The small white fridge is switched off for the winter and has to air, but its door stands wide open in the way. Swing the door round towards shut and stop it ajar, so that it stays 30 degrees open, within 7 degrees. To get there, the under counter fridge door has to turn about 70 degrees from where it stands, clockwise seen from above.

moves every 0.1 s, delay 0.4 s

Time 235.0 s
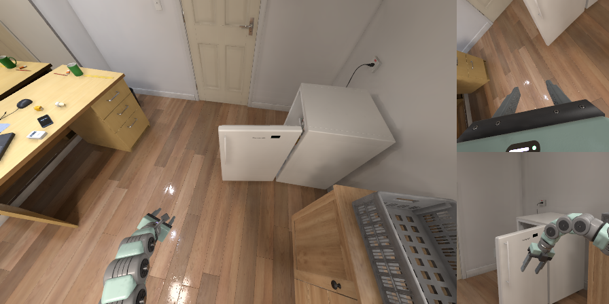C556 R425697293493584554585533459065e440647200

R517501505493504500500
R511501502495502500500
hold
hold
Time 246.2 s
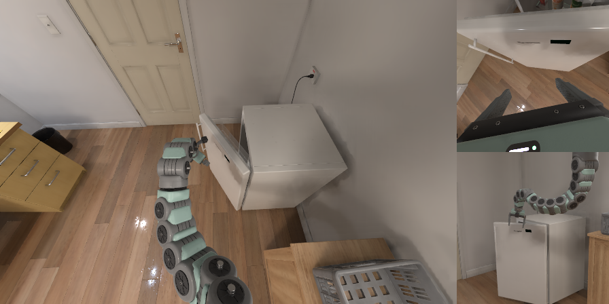C556 R459686365505593537579519442110e455630284

hold
hold
hold
hold
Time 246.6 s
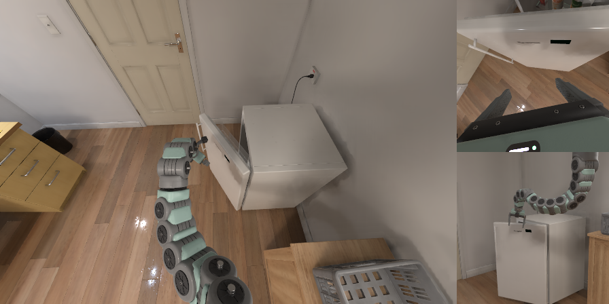C556 R459686365505593537579519442110e455630284

done
